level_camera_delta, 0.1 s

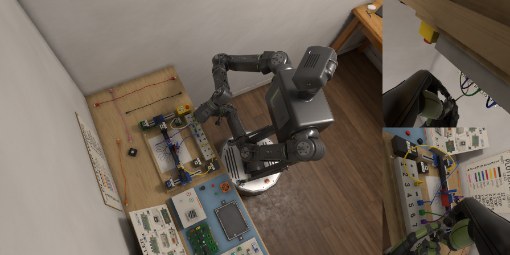R 73 1273 580, -35 89 30, -54 7 -84, 9, tips 15 30 124, 15 64 125, 6 44 74, -10 40 66, -21 39 59. L 74 1292 586, -50 -47 -73, 82 2 -57, 0, tips 15 -38 124, 16 -58 125, 7 -45 63, -10 -43 56, -22 -42 51. Base. Camera 1424, 3 92 38, 100 -3 0

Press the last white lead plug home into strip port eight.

R500500500500500500497t499504500i500496500m500500499r500500499l500500500 L500500500t502487495i502513495m500500500r500501500l501500500 B500500500
